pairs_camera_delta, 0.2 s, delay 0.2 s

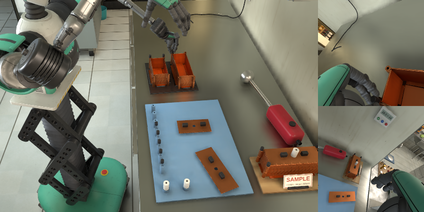R 16 -226 851, -1 73 68, 98 13 -12, 96, tips 15 -12 123, 21 106 124, 4 106 125, -13 107 122, -28 104 102. L 71 -302 1648, 1 70 71, -60 57 -56, 4, tips 15 -36 124, 24 -58 126, 6 -53 125, -10 -43 56, -22 -42 51. Base. Camera 990, 1 -73 -68

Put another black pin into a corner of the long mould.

R: position x=+0 y=+0 z=+0 | L: position x=+0 y=-11 z=-10 grip=+7 thumb thumb_x=+0 thumb_y=+4 thumb_z=+0 index index_x=+0 index_y=-4 index_z=+0 middle middle_x=+0 middle_y=-5 middle_z=+0 ring ring_x=+0 ring_y=+1 ring_z=+0 little little_x=+1 little_y=+1 little_z=+0 | base forward=+0 left=+0 turn_left=+0.0
